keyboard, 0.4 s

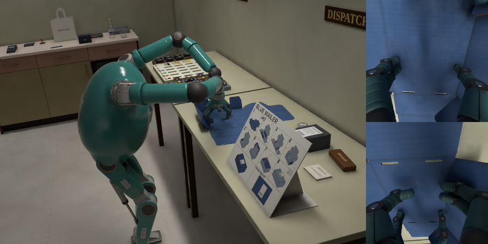R 115 848 1845, -1 99 16, -99 1 -12, 45, tips 0 -32 129, 12 31 130, -12 30 131. L 128 859 1960, 3 99 -11, -99 1 -12, 110, tips 0 64 146, 12 -63 147, -12 -62 147. Base. Camera 879, -4 41 91, 100 9 0

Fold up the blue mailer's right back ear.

R> d41 r22 s26 k3 e7 l1 middle 0 1 0 L> middle 0 -1 0
